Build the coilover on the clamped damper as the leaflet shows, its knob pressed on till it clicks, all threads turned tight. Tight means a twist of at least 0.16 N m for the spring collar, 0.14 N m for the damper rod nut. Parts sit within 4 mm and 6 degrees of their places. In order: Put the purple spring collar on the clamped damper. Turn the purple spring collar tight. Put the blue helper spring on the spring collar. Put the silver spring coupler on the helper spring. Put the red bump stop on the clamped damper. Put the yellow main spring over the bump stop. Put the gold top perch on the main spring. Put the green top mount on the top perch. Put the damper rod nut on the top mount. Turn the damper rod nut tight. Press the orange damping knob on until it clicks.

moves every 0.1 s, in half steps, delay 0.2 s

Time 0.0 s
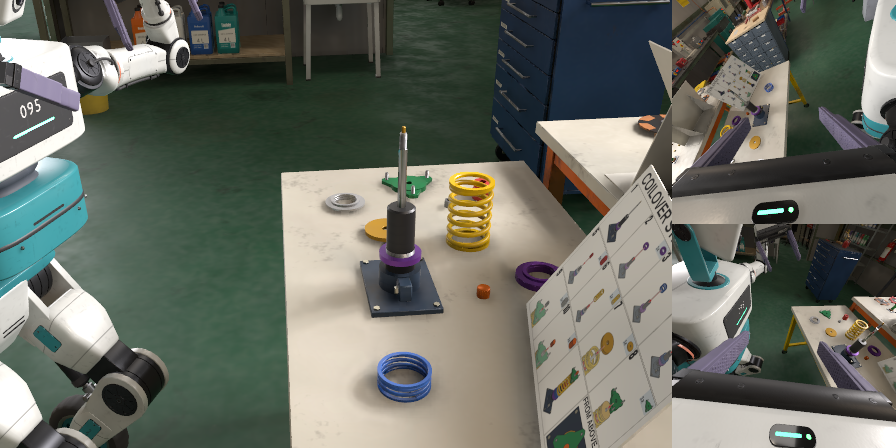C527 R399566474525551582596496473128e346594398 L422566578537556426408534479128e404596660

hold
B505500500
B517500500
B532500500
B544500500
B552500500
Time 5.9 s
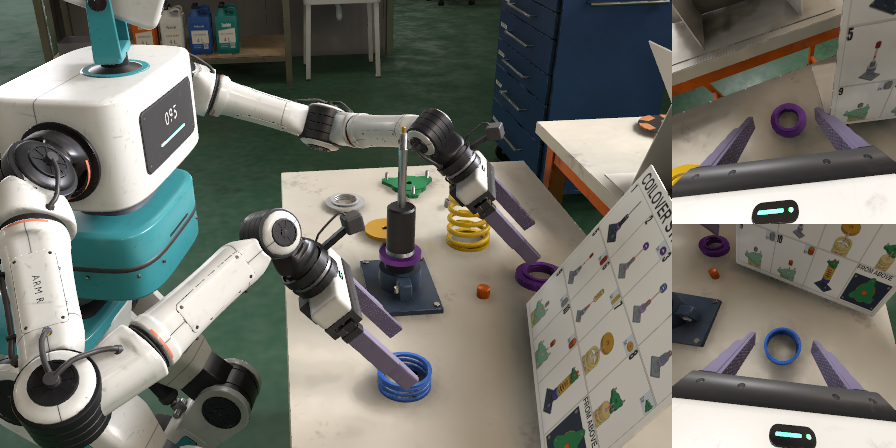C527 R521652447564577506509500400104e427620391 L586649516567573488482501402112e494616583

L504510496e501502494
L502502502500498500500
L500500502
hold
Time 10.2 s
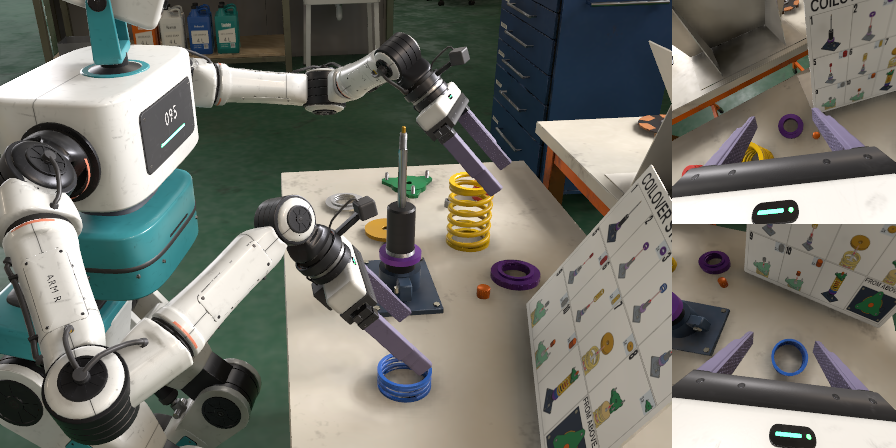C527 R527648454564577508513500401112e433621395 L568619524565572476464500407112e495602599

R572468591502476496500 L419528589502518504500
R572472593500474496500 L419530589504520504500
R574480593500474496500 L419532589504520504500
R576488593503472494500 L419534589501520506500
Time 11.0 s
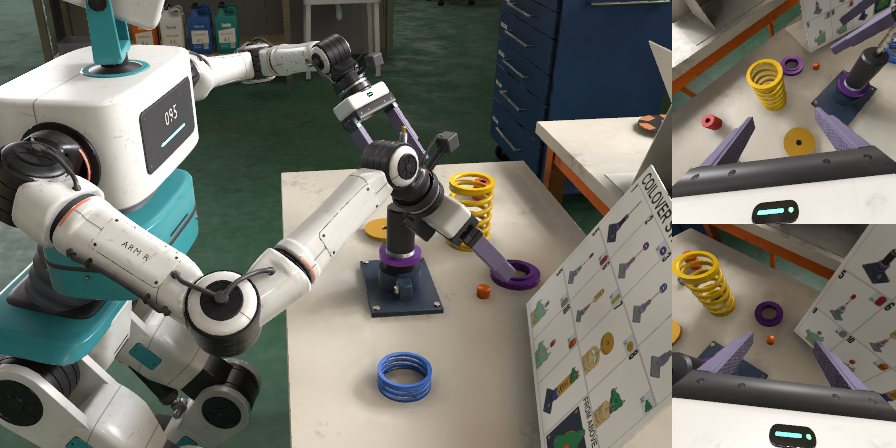C527 R559639494558574533549500413112e465616423 L533632563552576462440501420112e456599645

R560548571503484494500 L422544586502518504500e378394506
R552552558500490496500 L426546584502514504500e400428493
R538544541500496498500 L437550577500510502500
R522530523500498498500 L448554565502508502500
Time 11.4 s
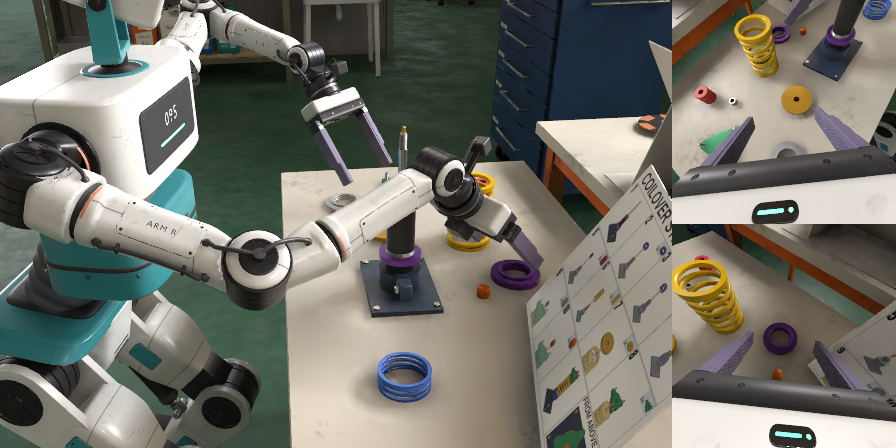C527 R573648511554573542561501421112e473613442 L515642582545578457430501429112e426574652

R511518507 L465546542
L479534522
L491518509
L498506504
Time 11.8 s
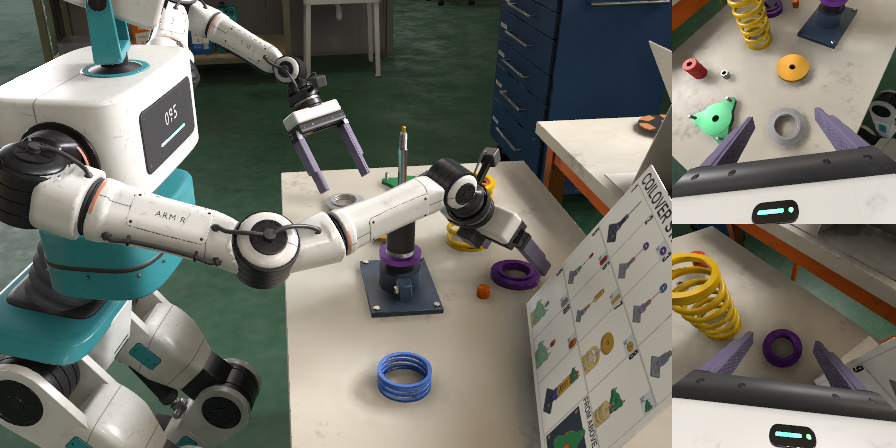C527 R578653516554572543563500422112e475612453 L505652594542579455427500432112e413568651

hold
hold
R504510502
R509520507
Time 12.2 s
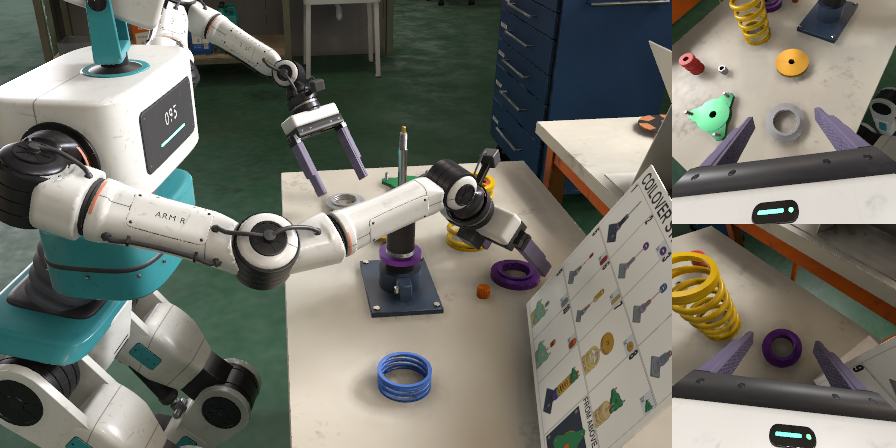C527 R578653516554572543562500422112e475612453 L504654595542579455427500432112e413568650

R511528511
R509532509
R506528505
R502518500
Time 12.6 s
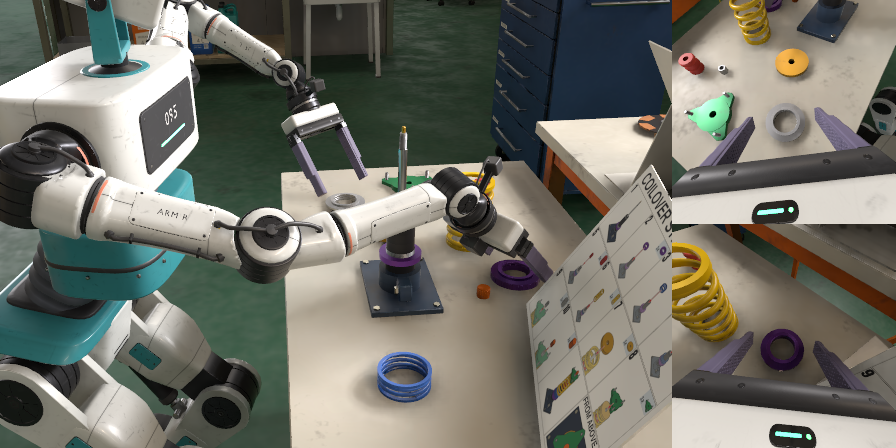C527 R580658518554572543562500422112e475612456 L504654595542579455427500432112e413568650

R500508500
hold
hold
R500500502500500498463
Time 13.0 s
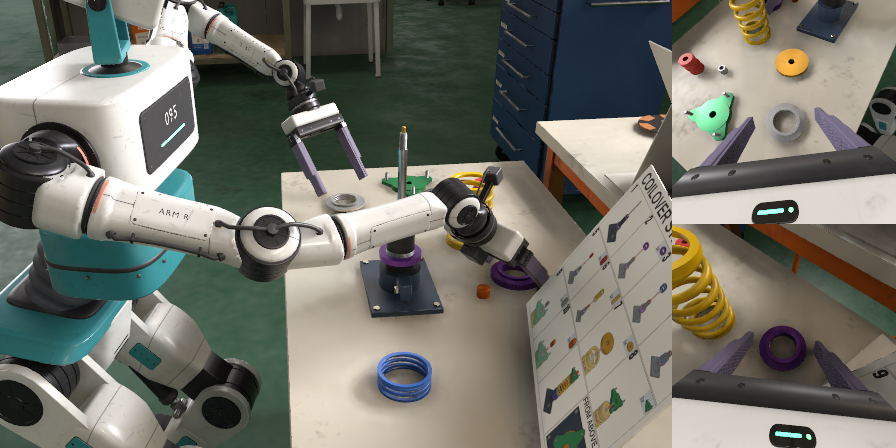C527 R580662518554572543562500422112e475612459 L504654595542579455427500432112e413568650

hold
hold
R500500498
hold
hold
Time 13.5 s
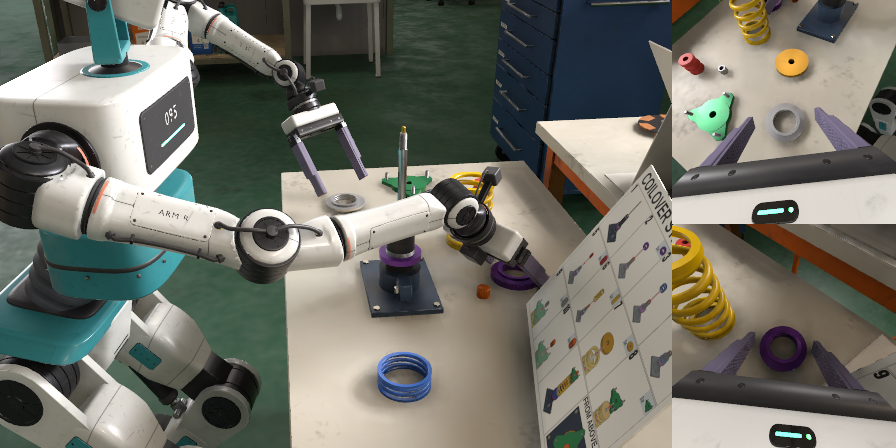C527 R580662518555572543562500422095e474613458 L504654595542579455427500432112e413568650

R500498500
R500492500
R496480500
R490454499500498500500
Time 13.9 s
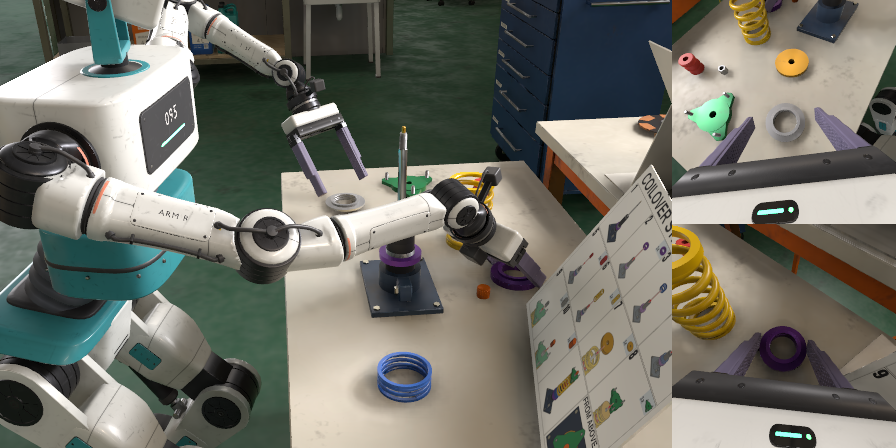C527 R580662518555572543562500422085e474613458 L504654595542579455427500432112e413568650

R484428498500496500500
R476406499502492500500
R470392501502488502500
R466386500500484502500
